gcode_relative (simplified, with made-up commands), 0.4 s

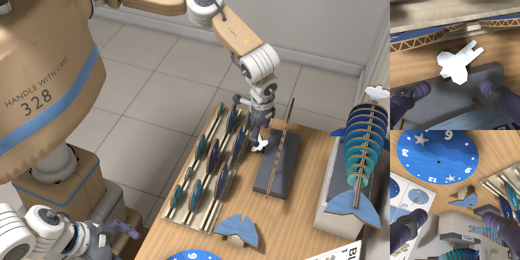R 402 -193 203, 46 49 -75, -73 69 0, 59, tips 0 -38 146, 0 37 147. L 504 334 85, 4 19 -98, 6 98 19, 52, tips 0 35 146, 0 -34 146. Base. Camera 678 -532 1007, -28 63 -73, 91 41 0

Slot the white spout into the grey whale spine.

T1 G91 G1 X0.0 Y0.0 Z0.0 A0.0 B0.0 C0.0 S59.3
T2 G91 G1 X1.4 Y1.4 Z-11.6 A-0.3 B0.9 C-0.3 S51.9
